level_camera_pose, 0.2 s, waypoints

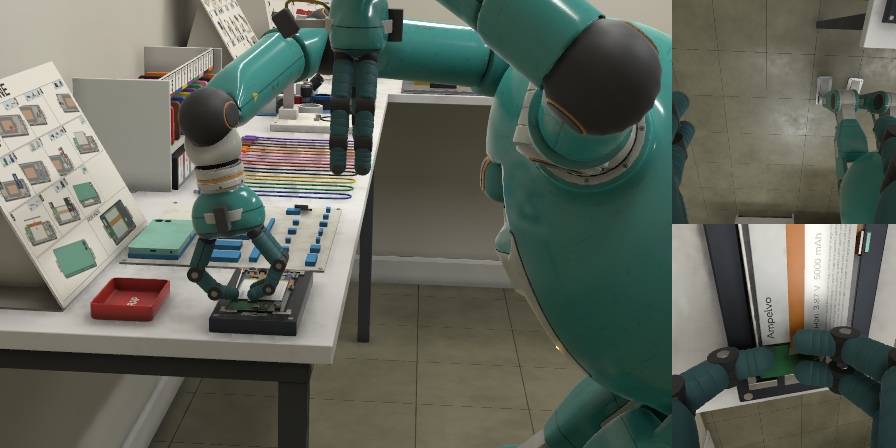R -105 462 1332, 19 98 -1, 98 -19 -7, 12, tips 0 -15 129, 12 14 131, -12 14 130. L 24 213 1088, 0 100 0, 9 0 100, 126, tips 0 75 145, 12 -74 147, -12 -74 147. Base. Camera 1251, 1 26 96, 100 -2 0
R474616583519598499598481493012t500500500i500500500m500500500 L506553522500600500509500600126t500500500i500500500m500500500 B500500500

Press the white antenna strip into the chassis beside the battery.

Rt500499501m500499500 B499500500
